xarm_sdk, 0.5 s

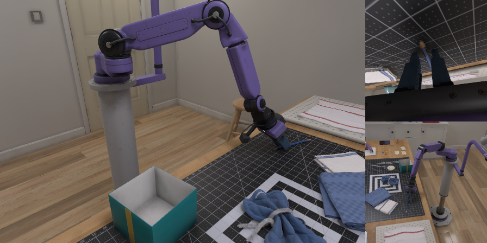R 495 346 24, 22 60 -77, -94 34 0, 21. Camera 789 -384 434, -67 61 -41, 68 73 -1
arm.set_servo_cartesian([494.7, 346.0, 23.8, 180.0, 40.1, -110.2])
arm.set_gripper_position(190)

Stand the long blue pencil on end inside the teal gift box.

arm.set_servo_cartesian([494.6, 346.0, 21.4, 180.0, 40.0, -110.1])
arm.set_gripper_position(0)
